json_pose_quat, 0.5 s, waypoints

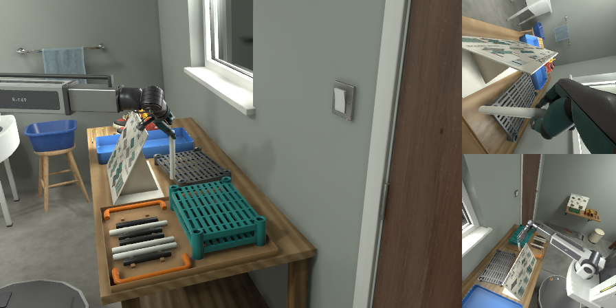R 701 -21 253, 52 19 -83, -30 95 3, 0, tips 14 34 122, 16 65 123, 7 33 75, -8 29 67, -17 31 60. Base. Camera 618 -1507 738, 19 91 -36, 98 -21 -2
{"arm": {"position": [0.701, -0.021, 0.253], "rotation": [0.285, -0.140, 0.946, 0.059], "gripper": 0.000, "thumb": [0.014, 0.034, 0.122], "index": [0.016, 0.065, 0.123], "middle": [0.007, 0.033, 0.075], "ring": [-0.008, 0.029, 0.067], "little": [-0.017, 0.031, 0.060]}, "base": [0.000, 0.000, 0.000]}

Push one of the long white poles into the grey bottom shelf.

{"arm": {"position": [0.753, 0.106, 0.257], "rotation": [0.333, -0.157, 0.927, 0.075], "gripper": 0.001, "thumb": [0.015, 0.041, 0.120], "index": [0.017, 0.058, 0.121], "middle": [0.007, 0.033, 0.073], "ring": [-0.009, 0.029, 0.065], "little": [-0.016, 0.031, 0.060]}}
